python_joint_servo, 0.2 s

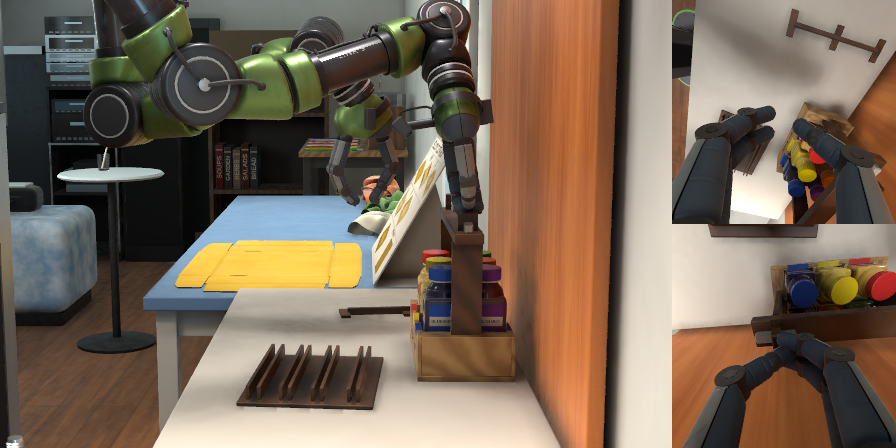R joints -21 26 81 -43 -109 -80, 618 -93 235, 15 0 -99, -1 100 0, 0, tips 0 4 140, 12 2 144, -12 1 144. L joints -18 -3 117 -21 -80 -149, 480 135 220, 0 0 -100, 96 28 0, 18, tips 0 18 145, 12 -17 147, -12 -17 146. Torso joints 773. Base. Camera 476 -1487 425, -2 99 -15, 100 2 0
right.servo_j([-0.375, 0.455, 1.410, -0.747, -1.910, -1.395])
right.gripper.move(0.000)
right.move_thumb(0.000, 0.004, 0.140)
right.move_index(0.012, 0.002, 0.144)
right.move_middle(-0.012, 0.001, 0.144)
left.servo_j([-0.309, -0.053, 2.047, -0.369, -1.394, -2.598])
left.gripper.move(0.018)
left.move_thumb(0.000, 0.018, 0.145)
left.move_index(0.012, -0.017, 0.147)
left.move_middle(-0.012, -0.017, 0.146)
torso.move(0.773)
base.move(0.000, 0.000, 0.000)

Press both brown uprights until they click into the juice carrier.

right.servo_j([-0.375, 0.463, 1.438, -0.757, -1.937, -1.421])
right.move_thumb(0.000, 0.020, 0.129)
right.move_index(0.012, -0.016, 0.135)
right.move_middle(-0.012, -0.016, 0.135)
left.servo_j([-0.309, -0.055, 2.048, -0.370, -1.393, -2.598])
left.move_middle(-0.012, -0.016, 0.146)
